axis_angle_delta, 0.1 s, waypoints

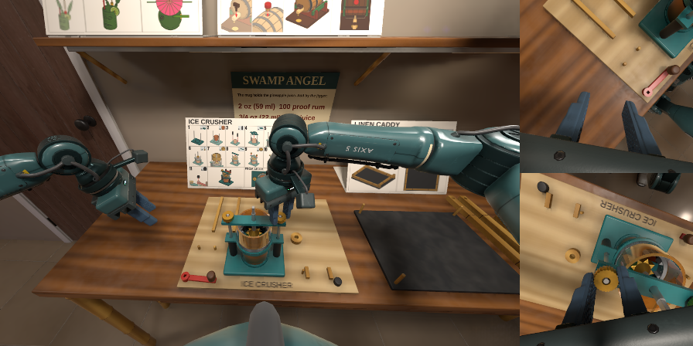R 407 -40 202, 0 0 -100, -53 85 0, 27. L 422 288 184, 17 -30 -94, -87 -49 0, 41. Base. Camera 116 2 551, 80 2 -61, 2 -100 0

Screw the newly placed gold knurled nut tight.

right position: 0.0 0.0 0.1; rotation: 0.00 0.00 -1.00 34.2; gripper: 0.0
left position: 0.0 -0.1 0.0; rotation: 0.61 0.20 -0.76 0.3
base: 0.0 0.0 0.0
